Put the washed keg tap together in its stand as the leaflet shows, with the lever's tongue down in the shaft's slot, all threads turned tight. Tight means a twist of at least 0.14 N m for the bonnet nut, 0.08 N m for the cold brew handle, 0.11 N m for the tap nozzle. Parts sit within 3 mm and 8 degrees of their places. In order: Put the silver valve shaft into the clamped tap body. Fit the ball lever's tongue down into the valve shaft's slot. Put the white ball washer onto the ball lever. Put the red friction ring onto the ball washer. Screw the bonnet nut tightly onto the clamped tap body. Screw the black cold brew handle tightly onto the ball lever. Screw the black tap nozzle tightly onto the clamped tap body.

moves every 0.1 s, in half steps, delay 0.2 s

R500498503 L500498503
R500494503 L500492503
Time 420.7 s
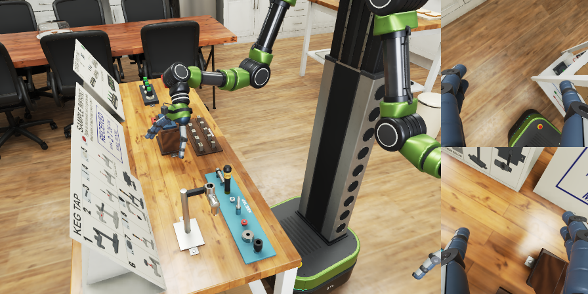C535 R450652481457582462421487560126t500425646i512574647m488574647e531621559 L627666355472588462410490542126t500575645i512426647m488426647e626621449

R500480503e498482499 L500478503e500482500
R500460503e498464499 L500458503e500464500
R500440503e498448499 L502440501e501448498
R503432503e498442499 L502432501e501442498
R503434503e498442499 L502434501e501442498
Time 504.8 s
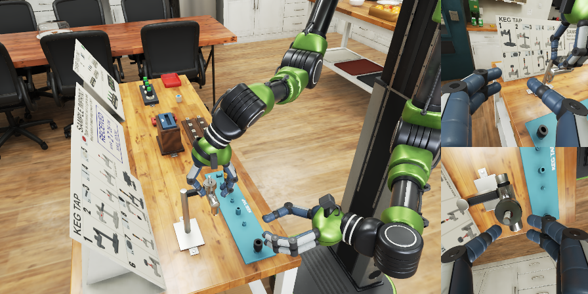C535 R494632403500600500599500517035t500473645i512524646m488525646e558587479 L522628367402517508508500600036t500527645i512474647m488474646e619608421

R447502574503482499500t500510499i500501501m500501500
R438500526501482498500t500514498
R440498477500482500500t500507499
R468498433500480500500t500501500
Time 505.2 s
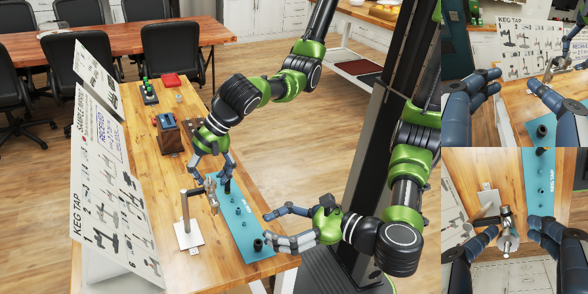C535 R489631414500600500596500527036t500473646i512526647m488526646e558591487 L523628368402517508508500600036t500527645i512474647m488474646e619608421

R501500414500480500500
R539498419497480501500t500498500m500492499
R563498445497482501500m500485498
R569496489497482501500t500499500i500489498m500489498
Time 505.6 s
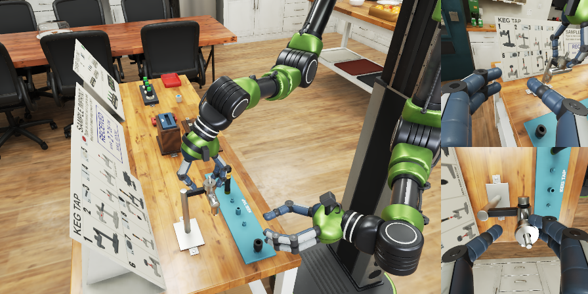C535 R487632405501600501593499537044t500474645i512536648m488533647e554585480 L523628368402517508508500600036t500527645i512474647m488474646e619608420

R559498538499482502500i500489497m500497499
R527498576i500497499m500501500
R492498591m500502501
R455498576i500501501m500502501
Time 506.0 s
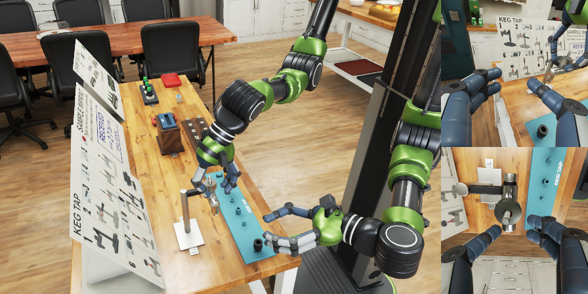C535 R495632405500600500589500546035t500472645i512524646m488524646e560591484 L523628367402517508508500600036t500527645i512474647m488474646e619608420

R433502557t500511499
R435502511t500515498i500501500
R446498464t500507499
R479498430t500501500
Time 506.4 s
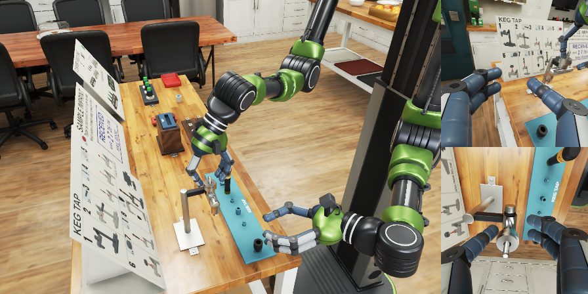C535 R487632414500600500588500547036t500473646i512526647m488526647e557592488 L522628368402517508508500600036t500527645i512474647m488474646e619608421

R514498415t500498500
R549496426m500491499
R568498450i500499500m500484498
R568496491i500488499m500488498
